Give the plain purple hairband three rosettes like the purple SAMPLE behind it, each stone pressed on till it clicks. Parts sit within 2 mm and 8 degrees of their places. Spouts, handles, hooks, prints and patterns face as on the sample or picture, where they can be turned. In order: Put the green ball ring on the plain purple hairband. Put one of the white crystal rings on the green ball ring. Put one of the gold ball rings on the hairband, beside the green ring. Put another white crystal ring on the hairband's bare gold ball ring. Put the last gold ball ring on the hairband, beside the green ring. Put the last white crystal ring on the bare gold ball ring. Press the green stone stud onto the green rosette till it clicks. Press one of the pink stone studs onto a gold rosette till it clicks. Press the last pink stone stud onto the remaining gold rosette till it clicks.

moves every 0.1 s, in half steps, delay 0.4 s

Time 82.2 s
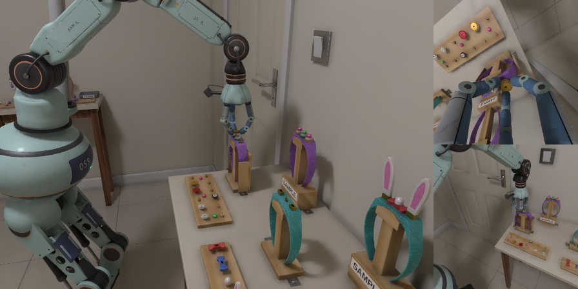C523 R516587485500600500573500568022t500482646i516509647m483510646e441481486

R500506500
R500508500
R500508500
R500500500
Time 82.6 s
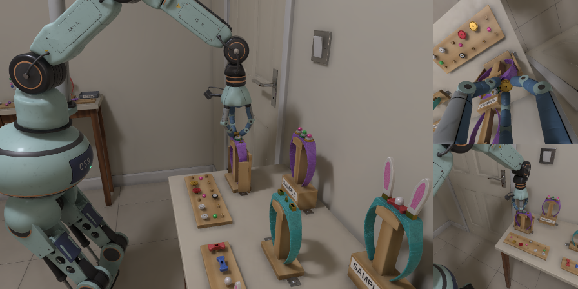C523 R516589485500600500573500568022t500482646i516509647m483510646e442482486

Ri493496497m505497499
hold
hold
hold
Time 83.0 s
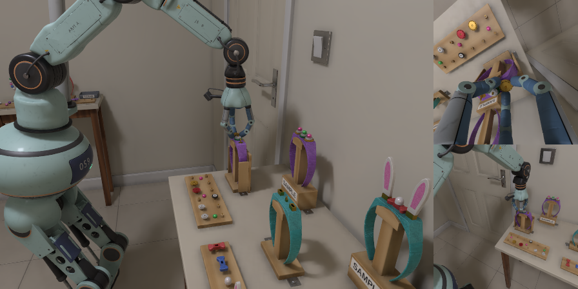C523 R517590485501600500573500568022t500481646i517509647m484510645e442482486

hold
Rt500504498i495497497m504497498
Rt500501499i498499499m501499499
R500500500t500499500i501501500m499501500
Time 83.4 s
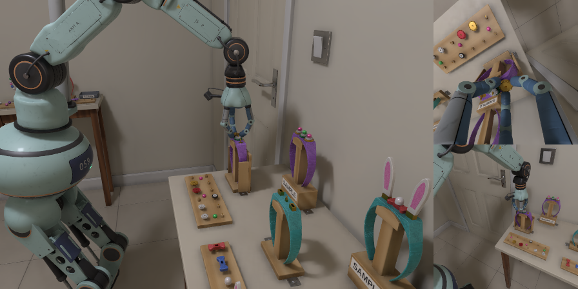C523 R516589485500600500573500568022t500481646i516509647m483510646e442482486

Rt500497500i503502500m497502500
Rt500496500i504502500m496502500
hold
Ri503502500m499501500
Rt500499500
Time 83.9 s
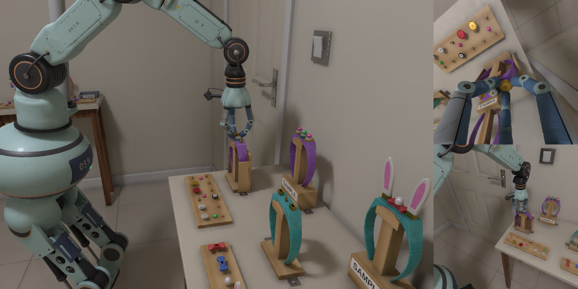C523 R516589485500600500573500568023t500480646i517509647m483510646e442482486

R500498500i501501500m500500501
R499490498
R498480497
R492466484t500499500
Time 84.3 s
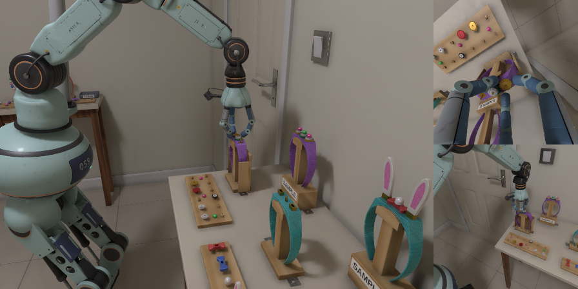C523 R516589485500600500573500568031t500477646i521511647m479512646e442482486

R483462468
R470484443
R460514426
R459534419
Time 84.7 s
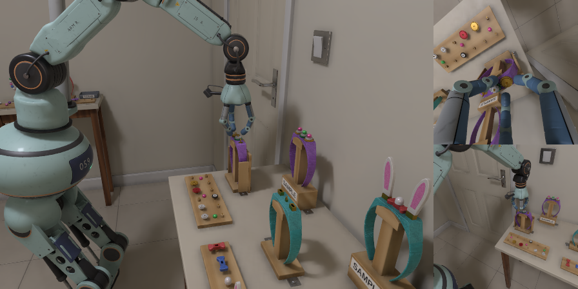C523 R516586484500600500573500568032t500476646i522512647m479512647e441481486

R460544421
R458550422498500501500
R459554424
R460558426
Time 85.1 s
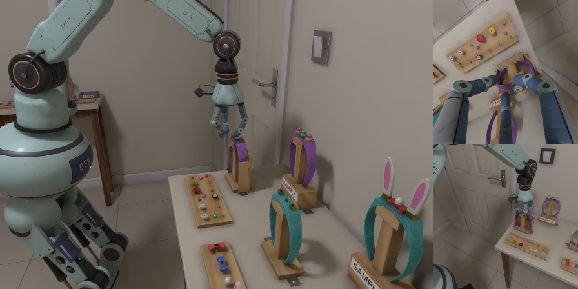C523 R509585471500600500573500568033t500475646i522512647m479512647e436476481

R463558429
R463562429
R464564435
R472562451
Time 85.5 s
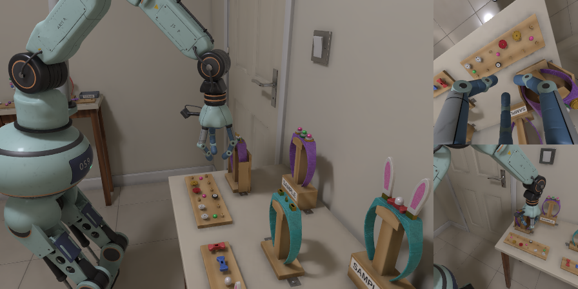C523 R500596454500600500573500568033t500475646i522512647m479512647e436477473

R482556466
R491542482
R497528492
R499514498
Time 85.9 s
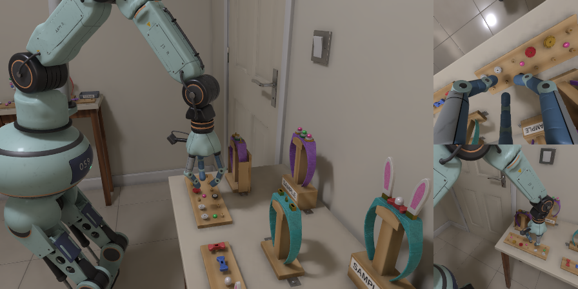C523 R492610440500600500573500568033t500475646i522512647m479512647e438483464

hold
hold
hold
hold
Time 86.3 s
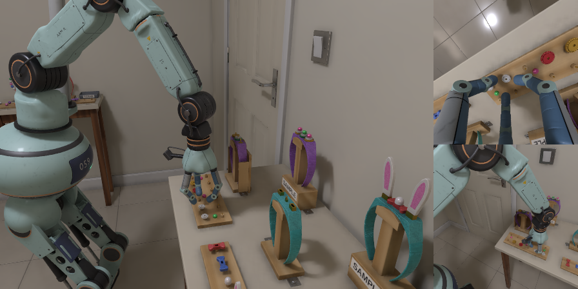C523 R490618436500600500573500569033t500475646i522512647m479512647e441488460

R501506502t500501500i498499499m503498499
R501512502t500504498i493497497m507496497
R501520502t500501500i498500499m502499499
R501528502t500503499i495498498m504498498
R500526500t500503500i496498499m504498499
R500516500t500501501i501500502m498501502
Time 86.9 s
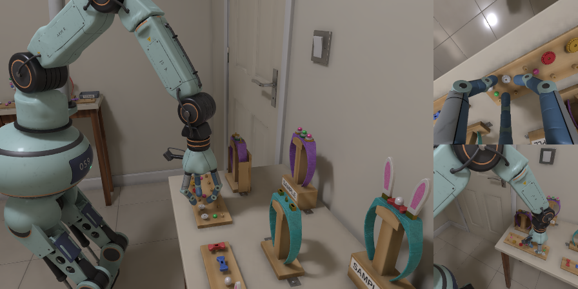C523 R491619436500600500573500568032t500475646i521512646m480512647e441489460

R500506500t500500501i500500501m501500500
Rt500498501i504502502m497502502
Rt500500501i502501501m498501501
hold
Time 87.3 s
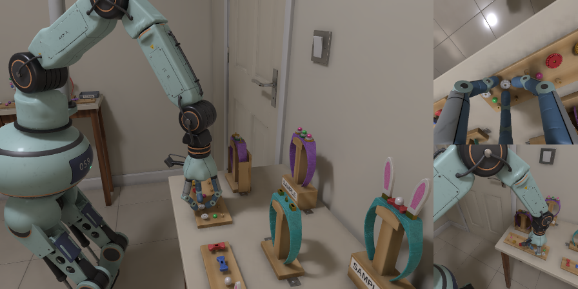C523 R491624437500600500573500569023t500479645i516510644m485509645e443492459

Rt500505500i497498500m504498500
Rt500506500i496498500
Rt500506500i496497500m504497500
Rt500504500i496498500m503498500
Rt500502498i498499498m503498498
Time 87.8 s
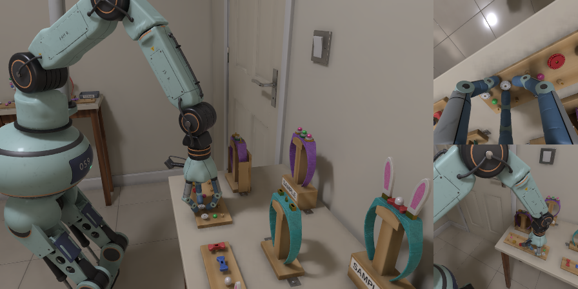C523 R491625437500600500573500569026t500479647i518511647m483510647e444493459

Rt500503498i496498498m505497497
R500502500
hold
R498498501
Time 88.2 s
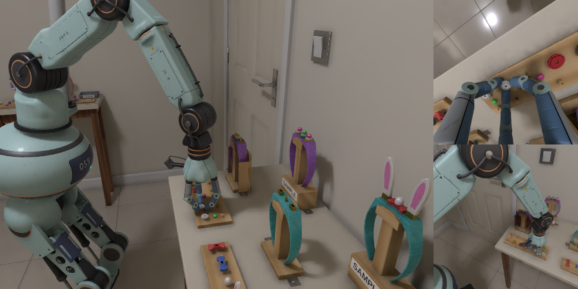C523 R491625437500600500573500569017t500484647i515509647m486508647e444493459

R498490501
R502480503t500504498i497498498
R507460510
R510442519t500503498
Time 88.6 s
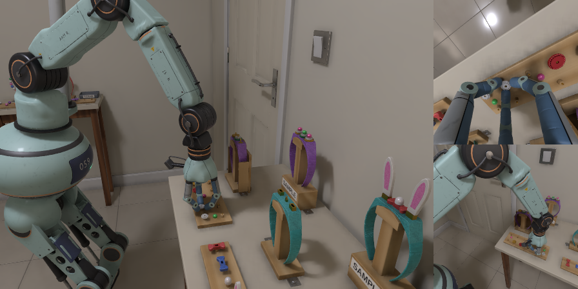C523 R491625437500600500573500569016t500484646i514508646m487508646e444493459

R518430534t500502499m504498498
R525424546
R529426555
R533428560
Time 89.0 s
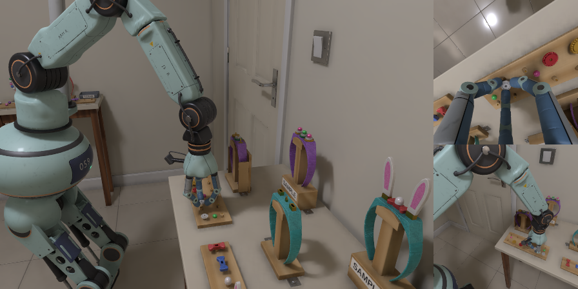C523 R491620438500600500573500568016t500485646i514509646m487508646e442489460

R536432565
R537438571
R540444574
R541448576
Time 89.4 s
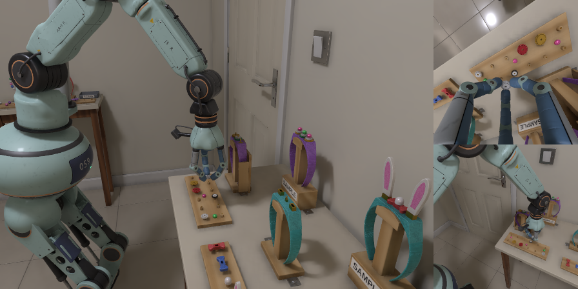C523 R496604447500600500573500568016t500484646i514508646m487508646e438481468

R541454576t500503499i498498499m504499499
R541460576
R539470573
R533482560
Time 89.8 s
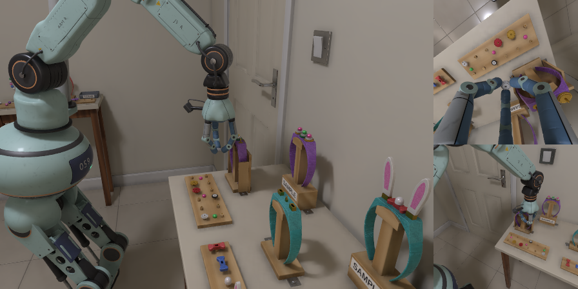C523 R504590462500600499573501568016t500484646i514508646m487508646e436476476

R523492542
R514498524
R505504511
R502508503
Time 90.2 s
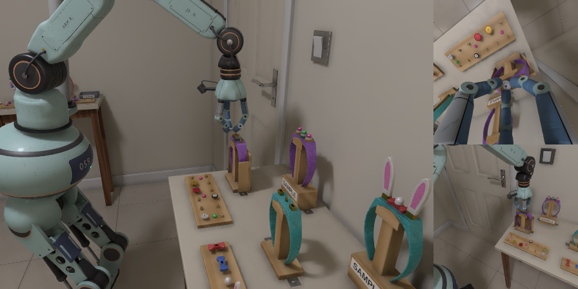C523 R513582478500600499573501568016t500484646i515508646m487508646e437477483

R500510500
R500508500
hold
R500502500
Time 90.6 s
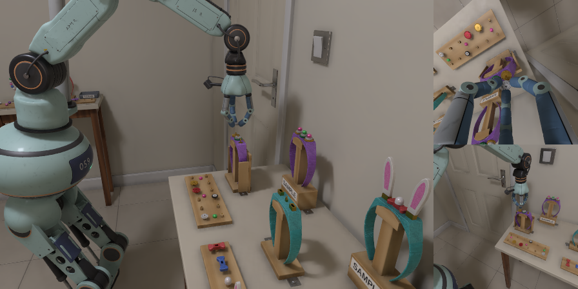C523 R516581484500600499573501568016t500484646i515508646m487508646e439479486

hold
hold
hold
R500502500
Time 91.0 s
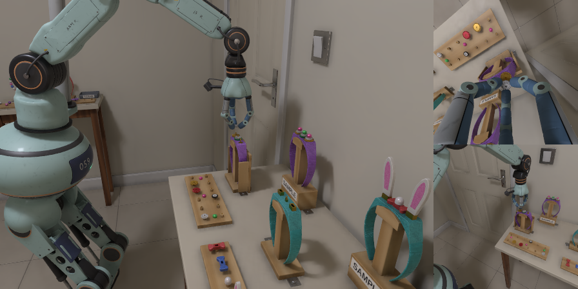C523 R516582485500600499573501568016t500484646i515508646m487508646e440479486

R502506499
R502510499i497498499m504497498
R502510499
R500510500
R500510500
R500510500
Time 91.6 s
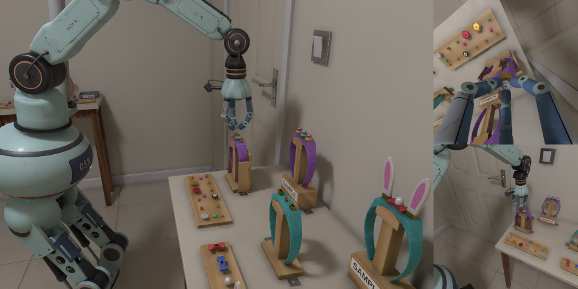C523 R517583484500600499573501568016t500484646i515508646m487508646e440480486

R500510500
R500510500
R500510500
R500508500
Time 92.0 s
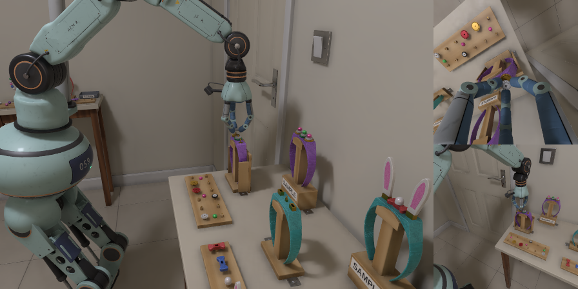C523 R517585484500600499573501568016t500484646i515508646m487508646e441481486

R500506500
R500506500
R500506500
R500506500
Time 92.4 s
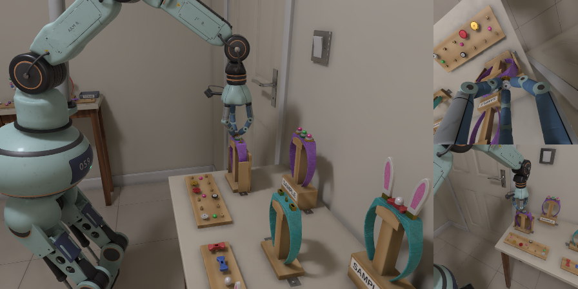C523 R517588484500600499573501568016t500484646i515508646m487508646e441482486

R500508500
R500500500t500503499i495497498m505498497
Ri495498498
hold
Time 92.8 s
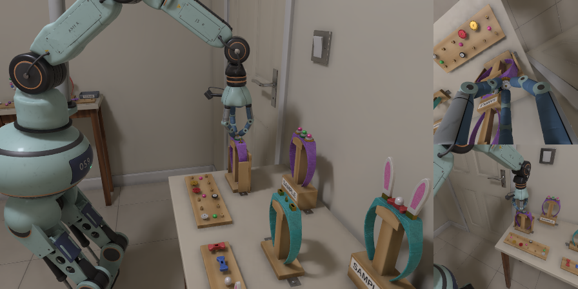C523 R517589484500600499573500568016t500484646i515508646m487508646e442482486

hold
hold
hold
Rt500502499i497499499m502499499
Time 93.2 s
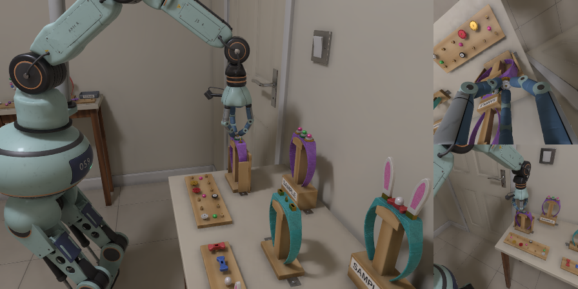C523 R517589484500600499573500568015t500484646i515508646m488508645e442482486

Rt500501500i499500500m501500500
Rt500498500i502501500m498501500
Rt500496500i504502500m497502500
R500500500t500491500i507504500m493504500
Rm493504501
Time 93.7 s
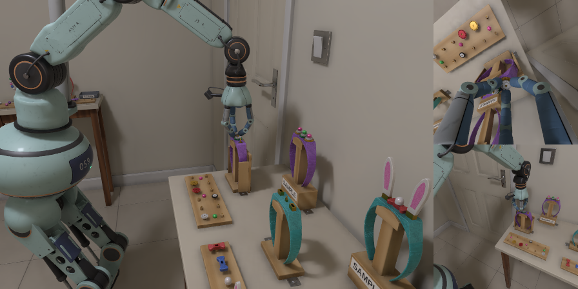C523 R517589484500600499573501568016t500484646i515508646m488508645e442482486

Rt500495500i503502500
Ri501501500m497501501
R500494500
R499484498m499500500
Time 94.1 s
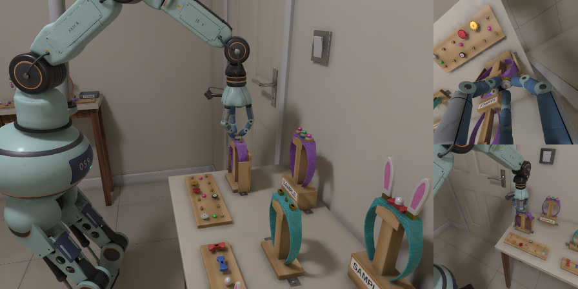C523 R517589484500600499573501568023t500480646i518510646m485510645e442482486

R487476494m499500500
R464474485500504500500
R443490475500514500500
R429524468500524500500
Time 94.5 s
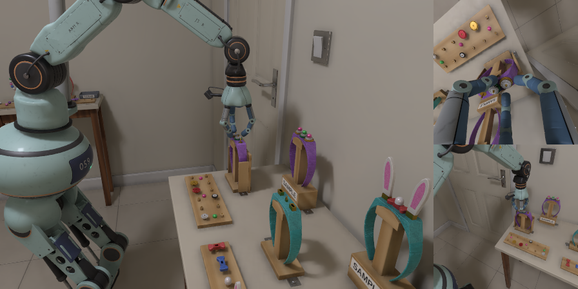C523 R517588484500600499573501568033t500475646i521512646m479512647e442482486

R422556465501532502500
R425570466501534502500
R429574468500534500500
R432580470500536500500
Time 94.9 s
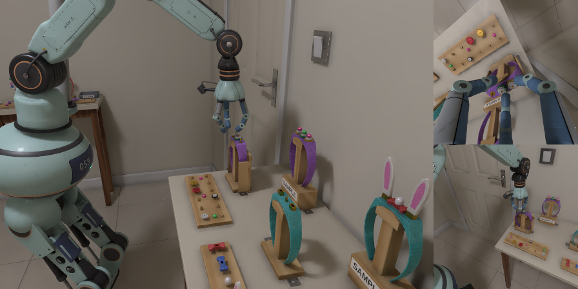C523 R510584481500600499576500565034t500475646i521512646m479512647e436475485

R443582475500534500500
R459578482498528501500
R473568489498520501500
R488548496500510500500
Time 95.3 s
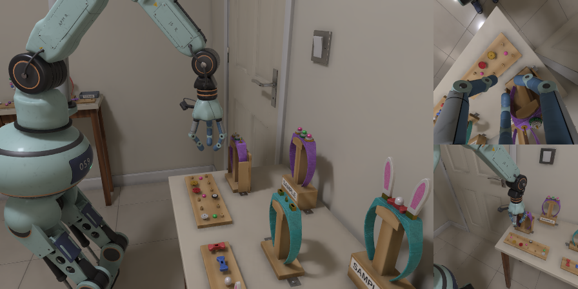C523 R493598474500600500590500544034t500475646i521512646m479512647e433473481

R496528498
hold
hold
hold
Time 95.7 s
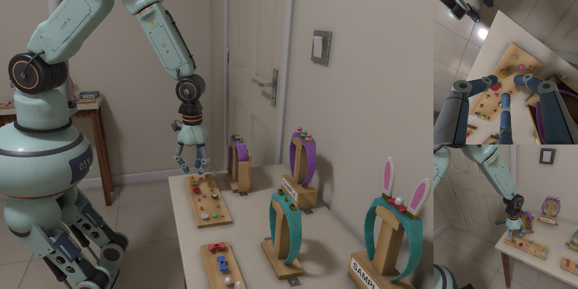C523 R483615470500600499597500524034t500475646i521512646m479512647e438478478

hold
hold
R500506500
R500512500
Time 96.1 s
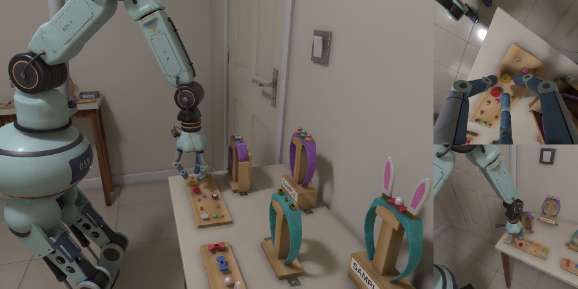C523 R483618470500600500597500523034t500475646i521512646m479512647e440481477

R498522501
R498528501
R500524500
R502516499
hold
R500502500
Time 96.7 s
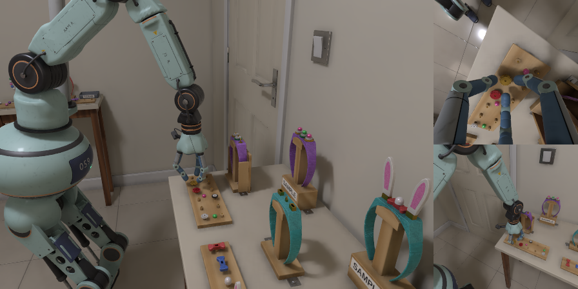C523 R483621470500600500597500523034t500475646i521512646m479512647e441482477

hold
hold
Rt500505500i496498500m504498500
R499500498
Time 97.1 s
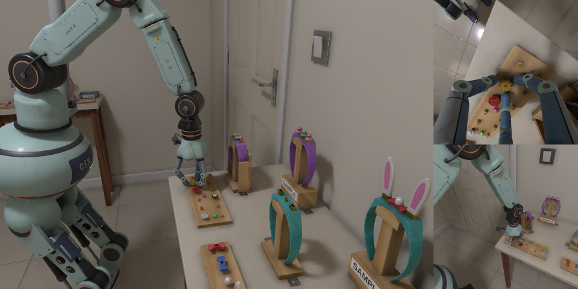C523 R483625470500600500597500523034t500475646i521512646m479512647e443485477

Ri496498500m504498500
Rt500504500i496498500m504498500
Rt500502499i497498499m503498499
Rt500505498i494496497m507496497
hold
Rt500505498i493496497m507496497
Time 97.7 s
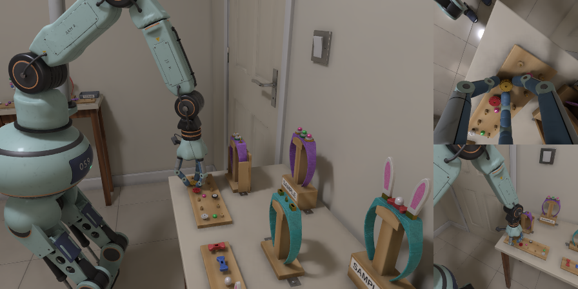C523 R483625470500600500597500523026t500480646i518511646m482511647e443485477

R500496500
R501486502
R504470502t500505498i494497498
R510452501
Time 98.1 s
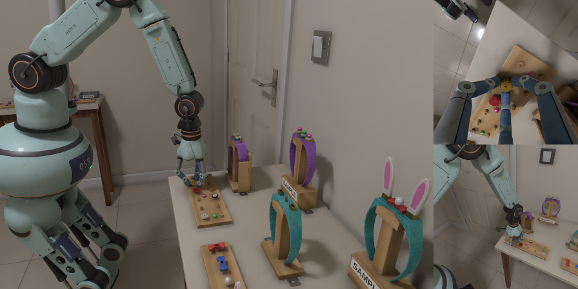C523 R483625470500600500597500523022t500481646i517510646m483509646e443485477

R522436500500508500500
R537424502501520502500
R547422502501526502500
R557420503500530500500
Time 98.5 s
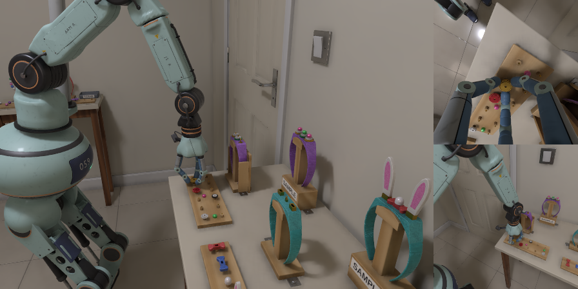C523 R483621470500600500597500523022t500481646i516510646m483509646e442483477

R562424502500530500500
R564428503500530500500
R566432502502530499500
R569436502502528499500
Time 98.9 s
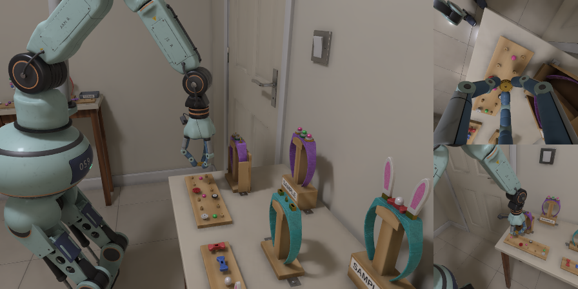C523 R490606470500600500599500511022t500481646i516510646m483509646e436476479

R566444502500526500500i494495497m507497497
R560456504500522500500
R547472502500514500500
R533486502500506500500
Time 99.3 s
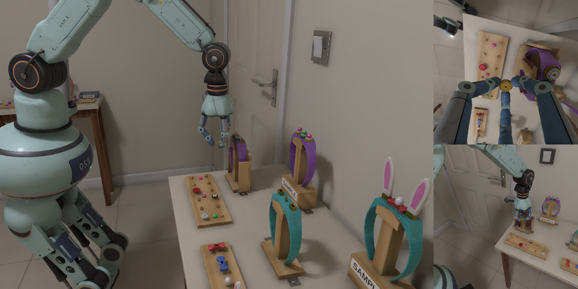C523 R504590471500600500599500488022t500481646i516510646m483509646e435475480

R520498501
R507506500
R502508499
R500508500
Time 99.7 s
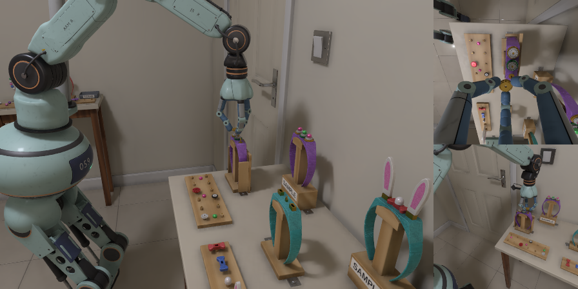C523 R517580471499600500596500472022t500481646i517509646m484509646e440480480

R500506500
hold
hold
hold
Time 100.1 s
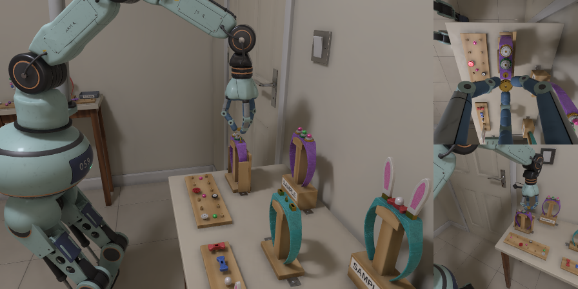C523 R520580471499600500596500471022t500481646i517509646m484509646e441482480

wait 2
R500504500
R500508500
R498510501
R498510501
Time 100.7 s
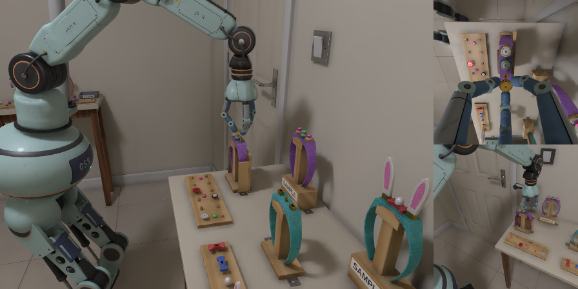C523 R520581471500600500596500471022t500481646i517509646m484509646e441482480

R500510500
R500510500i493497497m506497497
R500510500
R500510500
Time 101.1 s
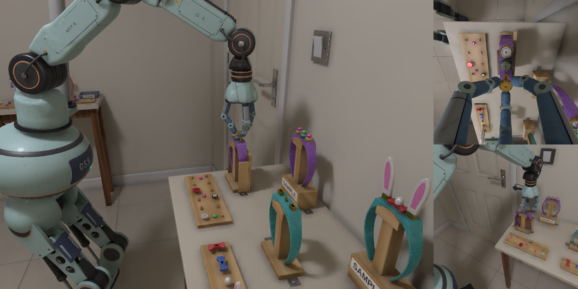C523 R520583471500600500596500471022t500481646i517509646m484509646e442483480

R500510500
R500510500
R500510500
R500508500
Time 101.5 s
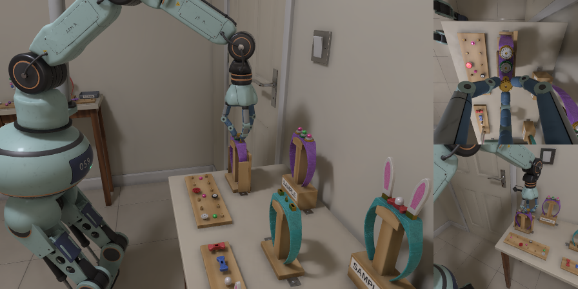C523 R520585471500600500596500471022t500481646i516510646m484509646e442483480

R500506500
R500506500
R500508500
R500508500
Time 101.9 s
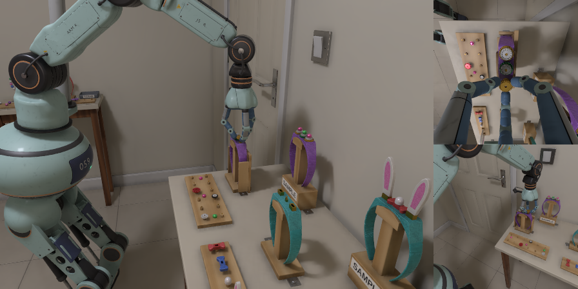C523 R520587471500600500596500471022t500481646i516510646m484509646e443484480

R500506500
R500506500
R500508500
R500500500
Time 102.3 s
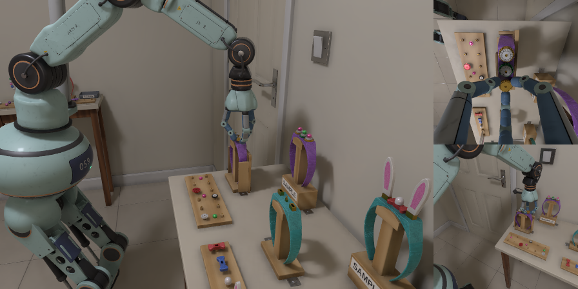C523 R520589471500600500596500471022t500481646i516510646m484509646e444485480

Ri496496498
hold
hold
hold
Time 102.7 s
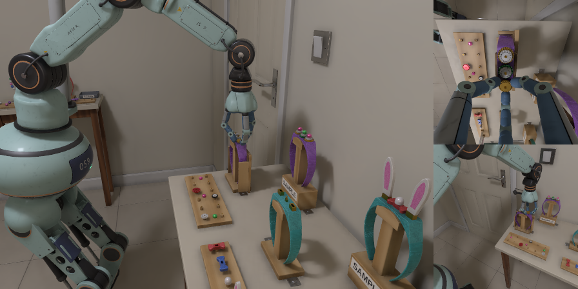C523 R520590471500600500596500471021t500481646i515510645m484510646e444485480

hold
Rm505496498
Rt500502499i498498499m502498499
Rt500499500i501500500m499500500
Rt500497500i502502500m498502500
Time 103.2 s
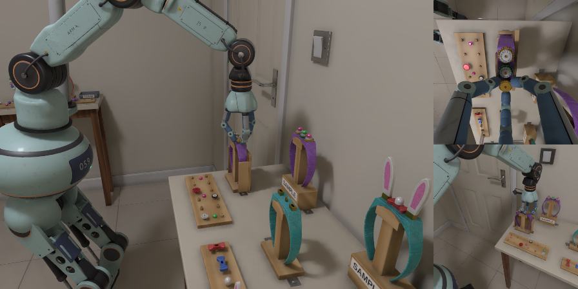C523 R520589471500600500596500471021t500481646i516509646m484510646e444485480

Rt500496500i503502500m497502500
hold
Ri502501500
Rt500499500i502501500m499501500
